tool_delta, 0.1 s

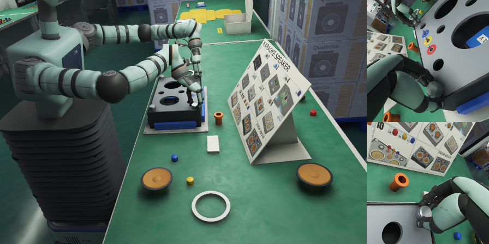R -3 516 911, 0 100 0, 69 0 -72, 16, tips 7 24 104, 20 50 105, 3 55 105. L 12 516 1188, 1 100 0, -15 0 99, 33, tips 13 -17 105, 18 -62 106, 3 -62 105. Base. Camera 612, -5 54 84, 100 9 0

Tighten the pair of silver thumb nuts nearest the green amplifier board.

R499501499500500497502t499499499i500502500m500502500 L500500500500500500501t500500500i500499500m500500500 B500500500
